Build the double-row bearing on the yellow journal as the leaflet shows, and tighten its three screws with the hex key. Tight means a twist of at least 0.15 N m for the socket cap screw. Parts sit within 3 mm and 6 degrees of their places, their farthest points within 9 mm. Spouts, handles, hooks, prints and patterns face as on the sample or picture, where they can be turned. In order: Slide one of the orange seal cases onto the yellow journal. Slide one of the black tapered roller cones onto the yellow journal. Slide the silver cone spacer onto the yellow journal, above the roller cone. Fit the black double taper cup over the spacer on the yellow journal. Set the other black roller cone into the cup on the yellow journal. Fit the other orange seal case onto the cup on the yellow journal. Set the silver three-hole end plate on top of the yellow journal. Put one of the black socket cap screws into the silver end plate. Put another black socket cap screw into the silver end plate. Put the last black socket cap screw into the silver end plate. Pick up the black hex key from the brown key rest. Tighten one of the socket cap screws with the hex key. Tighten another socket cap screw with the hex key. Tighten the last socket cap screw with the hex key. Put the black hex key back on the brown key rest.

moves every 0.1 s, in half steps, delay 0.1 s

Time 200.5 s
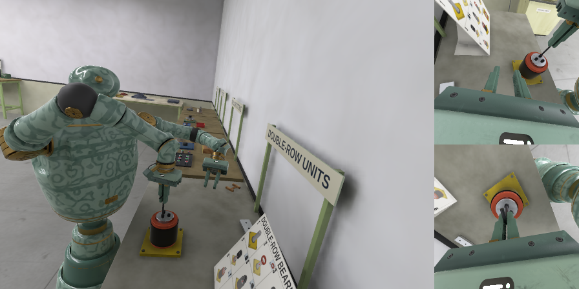C517 R467615433500600499403501524005e416524397 L510610462486557419402501518029e481583569

R500488500502478500500
R500490502500444500500
R498496500500408500500
R498498500500390500500
R500500500500386500500
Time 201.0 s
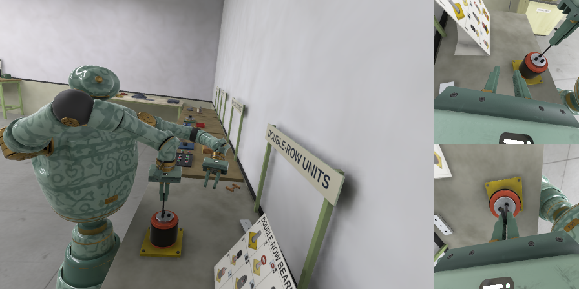C517 R467613434500600500403500474005e416527392 L510610462486557419402501518029e481583569

R500500500498386500500
R500500500498386500500
R498498500500386500500
R498498500500386500500
R498500500500384500500
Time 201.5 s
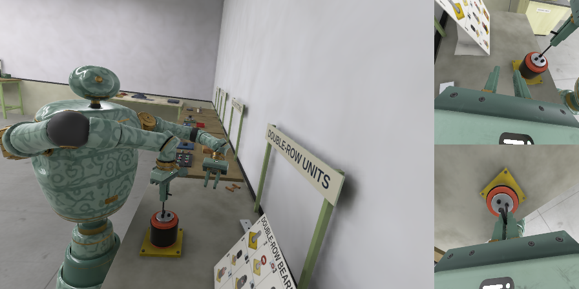C517 R467613434500600500483500401005e418542382 L510610462486558419402501518029e481583569

R500500500498384500500
R500500502498386500500
R498500500498386500500
R498500500500386500500
R500500500500386500500
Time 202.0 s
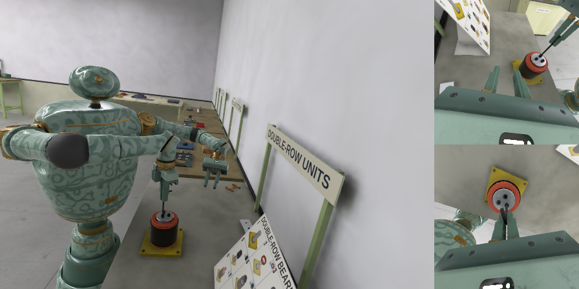C517 R467613434501600500577499436005e419554379 L510610462486558419402501518029e481583569

R500500502498386500500
R498500502498384500500
R498498502498384500500
R498498500500384500500e504548502
R500500500500386500500
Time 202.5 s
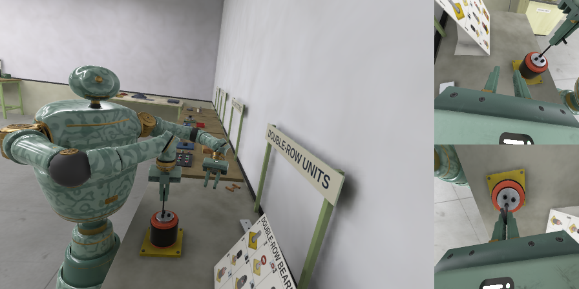C517 R467613434500600499594500535005e420565379 L510610462486558419402501518029e481583569

R500502500500386500500
R500500500498386500500
R498498500498386500500e504546512
R498498500500384500500
R498500500500384500500
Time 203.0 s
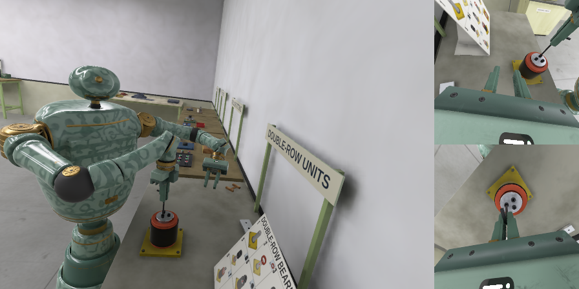C517 R467613434500600500516500599005e421577381 L510610462486558419402501518029e481583569

R500500500498386500500e502520510
R500500502498386500500e500504504
R498500502500386500500e500496500
R498500500500386500500e500500498
R500500498500386500500e500502500
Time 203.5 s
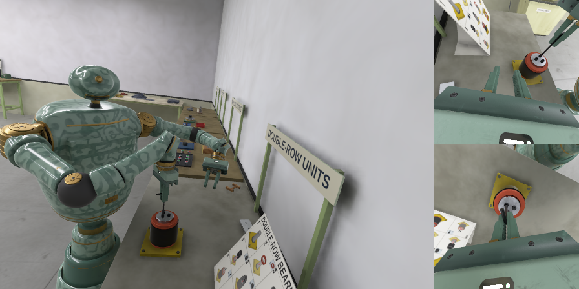C517 R467613434501600499423501564005e421580382 L510610462486558419402501518029e481583569

R500498500500392502500
R498498500500430502500
R498500502500474500500
hold
R500498500500500500500
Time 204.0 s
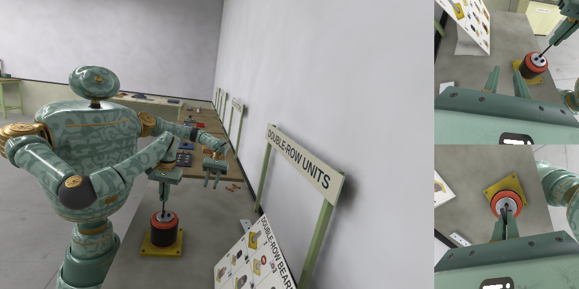C517 R467613434500600499402500518005e421582383 L510610462486558419402501518029e480583569

R498498500
R498500500
R498504500
R498506500
R498506500500504500500
R498506500500506500500
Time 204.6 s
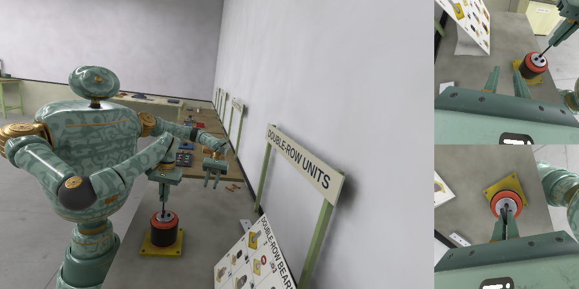C517 R467614434500600499402500519005e421582383 L510610462486558419402501518029e481583569

hold
R498506500500502500500
hold
hold
R500504498
R500502496500502502500
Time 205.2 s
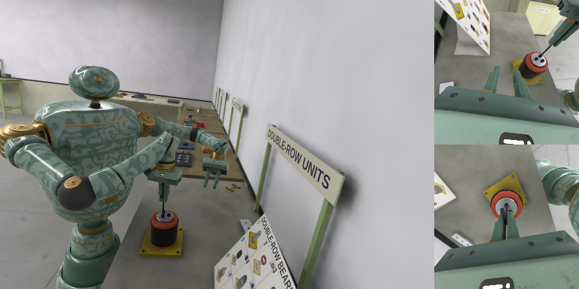C517 R467614434501600499402501520005e421582383 L510610462486558419402501518029e481583569

R500502498500508502500
R502498500500514500500
R500498502498504498500
R498498502498490498500
R498500502500482500500
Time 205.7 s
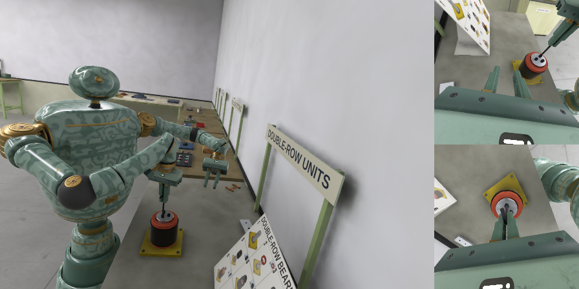C517 R467614434500600499403500524005e421582383 L510610462486558419402501518029e481583569

R496500500500482500500
R498500500502496500500
R498500500502510500500
R500500500
R500502500
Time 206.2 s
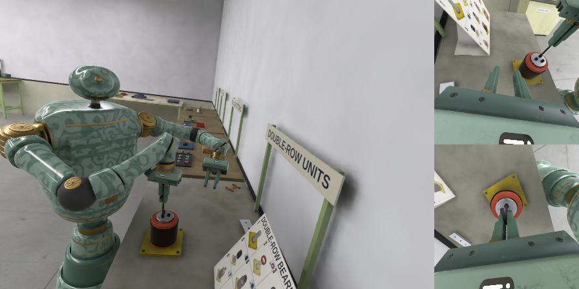C517 R467614434501600500402501520005e421582383 L510610462486558419402501518029e481583569

hold
hold
hold
R498500500500548500500
R498500500500594500500
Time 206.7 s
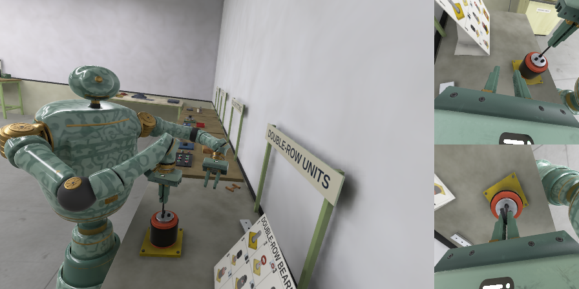C517 R467615434500600500405500532005e421581382 L510610462486558419402501518029e481583569

R498500500500614500500e500460488
R498500500500614500500
R498500500498614500500
R498500500500616500500
R500500500500616500500
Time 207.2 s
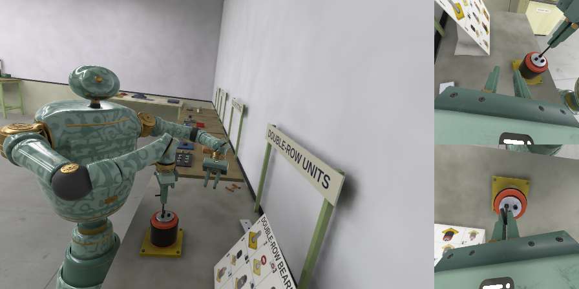C517 R467615434501600500480501598005e420570379 L510610462486557419402501518029e480583569

R500500500500614500500
R498500500500614500500e500462500
R498500500500616500500
R498500500500616500500
R498500500500614500500
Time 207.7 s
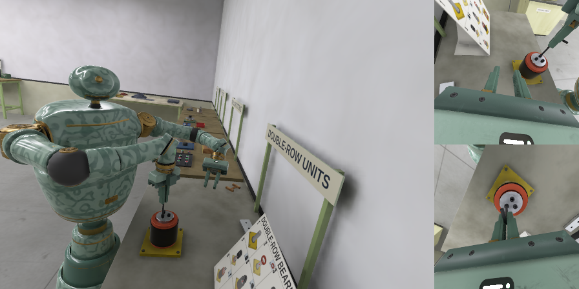C517 R467615434501600500575500566005e420559378 L510610462486558419402501518029e481583569

R498500500500614500500
R500500500500614502500
R500500500500614502500
R498500500500616500500
R498500500500616500500
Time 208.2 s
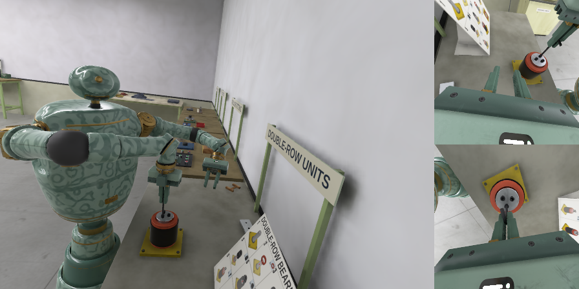C517 R467615434500600500595499468005e419547381 L510610462486557419402501518029e481583569

R498500500500614500500
R498500500500614500500
R498500500500614500500
R498500500500616500500
R498500500500616502500
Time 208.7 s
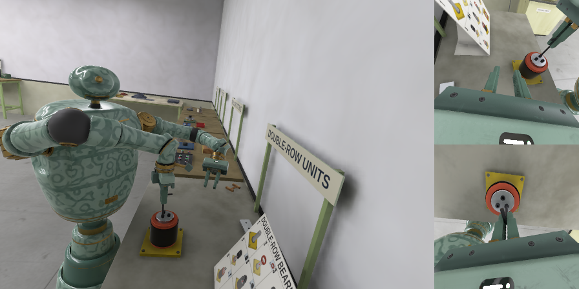C517 R467615434501600499520499402005e417536386 L510610462486558419402501518029e481583569

R498502500500614500500
R498502500500614500500e496470524
R498502500500614500500e498486512
R498502500502614500500e500498502
R498502500502614500500e500502498
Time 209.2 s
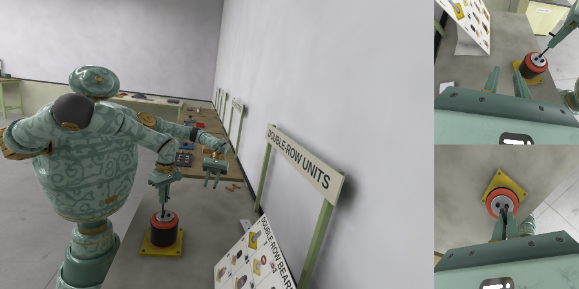C517 R467615433501600499425500433005e417529391 L510610462486557419402501518029e480583569

R498502500500614500500
R498502500500614500500
R498502500500606500500
R498500500500562500500
R498498500500514500500
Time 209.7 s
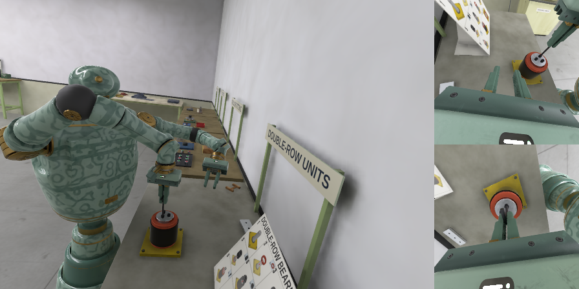C517 R467616433501600500401501515005e416525396 L510610462486557419402501518029e481583569

R498492500500488500500
R498488500500478502500
R498490500498444502500
R500496500498408500500
R500498500500390500500
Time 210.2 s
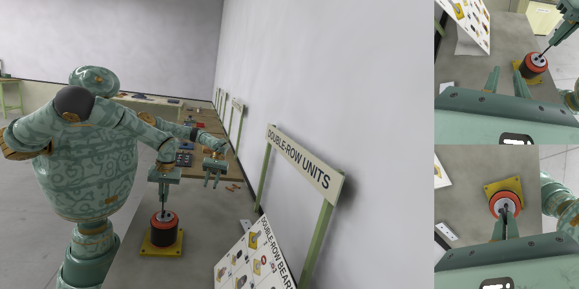C517 R467614433500600499403500477005e416527393 L510610462486557419402501518029e481583569

R500498500500386500500
R500498500500386500500
R498500500500384500500
R498500500500384500500
R500500500498386500500
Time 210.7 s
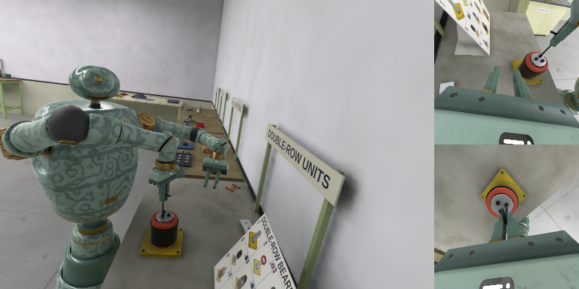C517 R466614433500600500471500404005e417540383 L510610462486558419402501518029e481583569

R500498500498386500500
R500500502500386500500
R498500502500386500500
R498500500498386500500
R498500500498384500500
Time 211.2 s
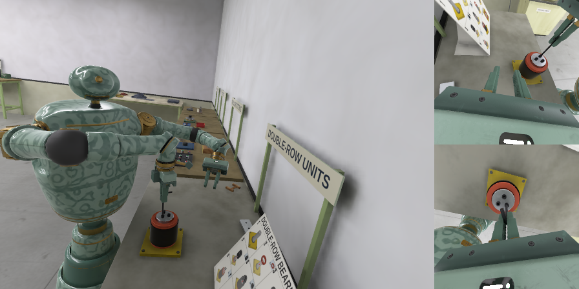C517 R467614434500600500560500420005e419549380 L510610462486558419402501518029e481583569

R500500500498384502500
R500500500500386502500
R498500502500386500500
R498500500500386500500
R498500500498384500500
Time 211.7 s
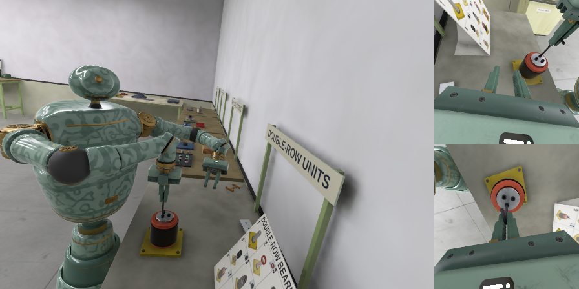C517 R467614434500600500599500512005e420560378 L510610462486558419402501518029e481583569

R500500502500384500500
R500500502500384500500
R498498500500386500500
R498498500500386500500
R498500500500386500500
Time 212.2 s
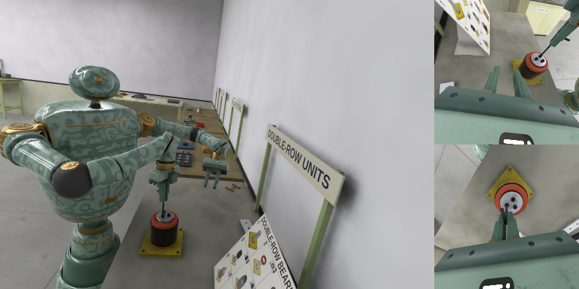C517 R467614434500600500529500596005e421573380 L510610462486558419402501518029e481583569

R500502500500384500500e502546514
R500500500500384500500
R498500500500386500500e502522508
R498500500498386500500e500504500
R498500500498386500500e500502502
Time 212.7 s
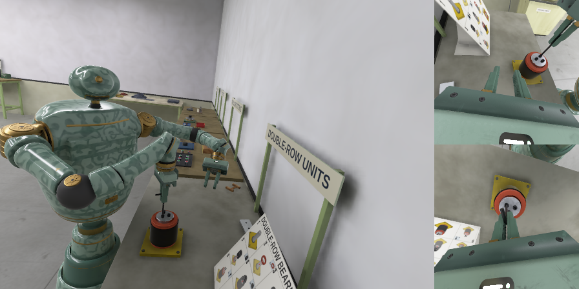C517 R467614434500600499432501573005e421580382 L510610462486558419402501518029e481583569

R500498502500386500500
R500500502500392500500
R500500500500430500500
hold
hold
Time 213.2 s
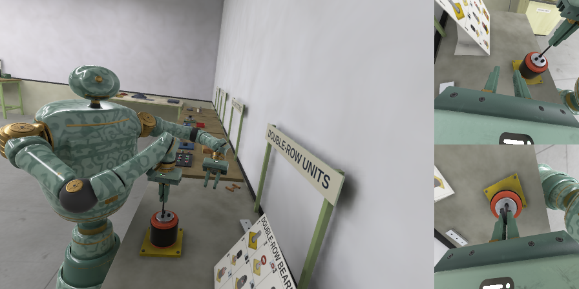C517 R467614434501600499400501510005e421585384 L510610462486558419402501518029e480583569

R498500500500500500500
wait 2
R498502502
R498504502
R498504502500504500500
R498504500500506500500
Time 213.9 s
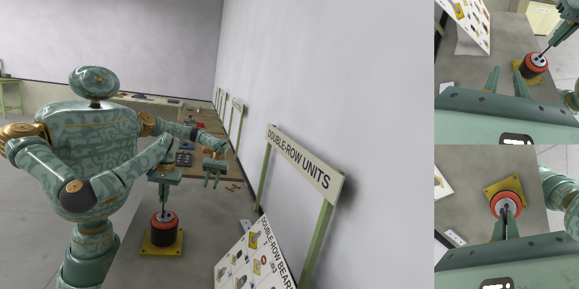C517 R467615434501600499401501511005e421585384 L510610462486558419402501518029e480583569

R498502500500506500500
hold
hold
R500500500500546502500
R500502500502592500500
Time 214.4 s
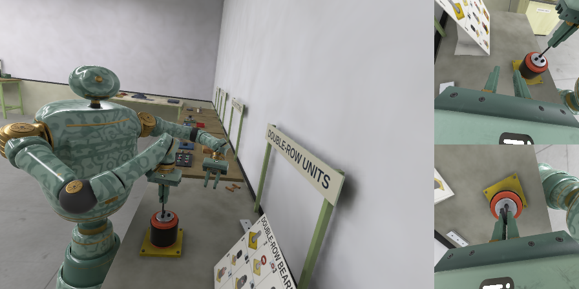C517 R467615434501600499401501516005e421585384 L510610462486558419402501518029e480583569

R498500500500614500500e500464484
R498500500500614500500
R498500500500614500500
R498500500500616500500
R498500500500616502500
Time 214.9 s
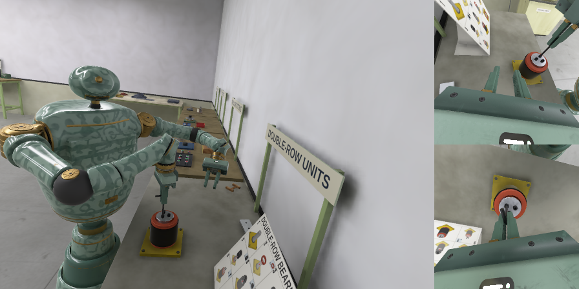C517 R467615434501600500462501593005e420576380 L510610462486557419402501518029e481583569

R498500500500616502500
R498500500500614502500e500460498
R498500500500614500500
R498500500500614500500
R498500500500614500500
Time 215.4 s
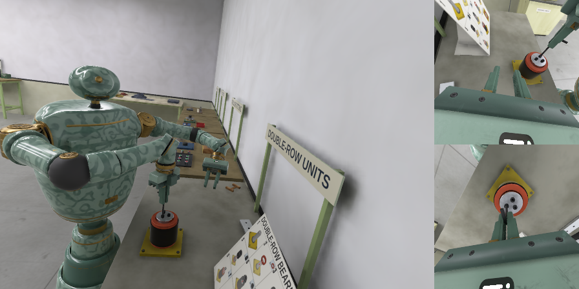C517 R467616434501600500569500572005e420562378 L510610462486558419402501518029e481583569

R498500500500616502500
R498500500500616502500
R498500502500614500500
R498500502500614500500
R498500500500614500500
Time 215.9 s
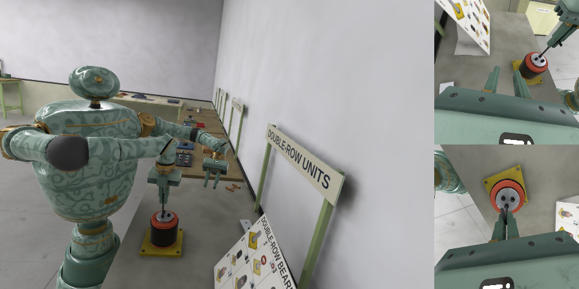C517 R467616434501600499597499476005e419550380 L510610462486558419402501518029e481583569

R498500500500616502500
R498502500500616502500
R498502500500614500500
R498502500500614500500
R498502500500614500500
